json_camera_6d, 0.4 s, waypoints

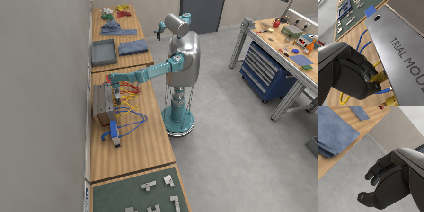R -2 -780 2067, 2 65 76, -24 -73 63, 28, tips 15 26 124, 21 68 125, 4 68 125. L -358 -34 1552, -4 64 77, -37 -72 58, 9, tips 12 -34 124, 21 -59 125, 5 -58 126. Base. Camera 1305, -2 -65 -76
{"right": {"position": [-0.002, -0.780, 2.067], "rotation": [-0.970, 0.199, -0.139, -0.242, -0.735, 0.634], "gripper": 0.028, "thumb": [0.015, 0.026, 0.124], "index": [0.021, 0.068, 0.125], "middle": [0.004, 0.068, 0.125]}, "left": {"position": [-0.358, -0.034, 1.552], "rotation": [-0.927, 0.259, -0.271, -0.372, -0.722, 0.583], "gripper": 0.009, "thumb": [0.012, -0.034, 0.124], "index": [0.021, -0.059, 0.125], "middle": [0.005, -0.058, 0.126]}, "base": [0.000, 0.000, 0.000]}

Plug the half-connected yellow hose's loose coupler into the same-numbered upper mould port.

{"right": {"position": [-0.002, -0.780, 2.068], "rotation": [-0.970, 0.199, -0.139, -0.242, -0.734, 0.634], "gripper": 0.028, "thumb": [0.015, 0.026, 0.124], "index": [0.021, 0.069, 0.125], "middle": [0.004, 0.068, 0.125]}, "left": {"position": [-0.373, -0.033, 1.550], "rotation": [-0.918, 0.270, -0.291, -0.393, -0.713, 0.580], "gripper": 0.000, "thumb": [0.020, -0.075, 0.103], "index": [0.020, -0.032, 0.112], "middle": [0.005, -0.044, 0.119]}, "base": [0.000, 0.000, 0.000]}
